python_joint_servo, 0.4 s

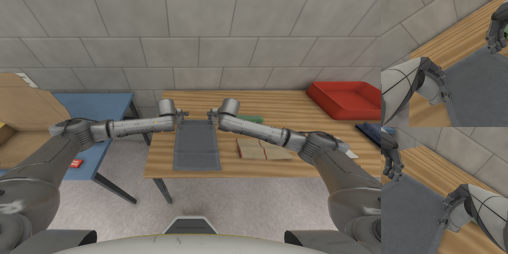R joints 47 44 -62 108 34 -70 73, 658 -125 67, -8 14 -99, 100 4 -8, 26, tips 15 30 134, 25 72 135, 6 72 135, -11 72 132. L joints 56 39 -73 105 34 -69 83, 659 58 65, -9 -14 -99, -100 5 8, 26, tips 15 -30 134, 25 -72 135, 6 -72 135, -11 -72 132. Torso joints 748. Base. Head 0 49. Camera 135 0 644, 66 0 -75, 0 -100 0
right.servo_j([0.825, 0.765, -1.077, 1.877, 0.587, -1.221, 1.275])
right.gripper.move(0.026)
right.move_thumb(0.015, 0.030, 0.134)
right.move_index(0.025, 0.072, 0.135)
right.move_middle(0.006, 0.072, 0.135)
right.move_ring(-0.011, 0.072, 0.132)
left.servo_j([0.981, 0.686, -1.267, 1.824, 0.590, -1.196, 1.446])
left.gripper.move(0.026)
left.move_thumb(0.015, -0.030, 0.134)
left.move_index(0.025, -0.072, 0.135)
left.move_middle(0.006, -0.072, 0.135)
left.move_ring(-0.011, -0.072, 0.132)
torso.move(0.748)
base.move(0.000, 0.000, 0.000)
head.move(0.001, 0.848)

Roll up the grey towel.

right.servo_j([0.934, 0.677, -1.088, 1.582, 0.743, -1.121, 1.123])
right.move_index(0.025, 0.071, 0.136)
right.move_middle(0.006, 0.072, 0.136)
left.servo_j([1.063, 0.592, -1.258, 1.527, 0.756, -1.087, 1.271])
left.move_index(0.024, -0.072, 0.135)
left.move_ring(-0.011, -0.071, 0.132)
